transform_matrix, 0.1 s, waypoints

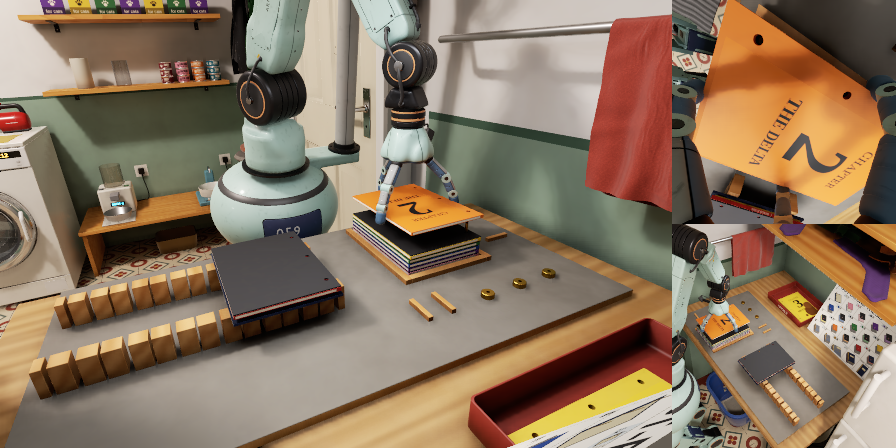R 280 160 88, -2 1 -100, 100 1 -2, 142, tips 0 -86 143, 80 44 140, -80 44 140. Base. Camera 884 -243 363, -84 36 -40, 41 91 -4
matrix: -0.006 1.000 -0.016 0.280 1.000 0.006 0.008 0.160 0.008 -0.016 -1.000 0.088; gripper: 0.142; thumb: 0.000 -0.086 0.143; index: 0.080 0.044 0.140; middle: -0.080 0.044 0.140
base: 0.000 0.000 0.000

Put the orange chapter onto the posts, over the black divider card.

matrix: 0.002 1.000 -0.012 0.279 1.000 -0.002 0.001 0.159 0.001 -0.012 -1.000 0.079; thumb: 0.000 -0.077 0.146; index: 0.059 0.037 0.148; middle: -0.058 0.037 0.148
base: -0.001 0.000 0.000
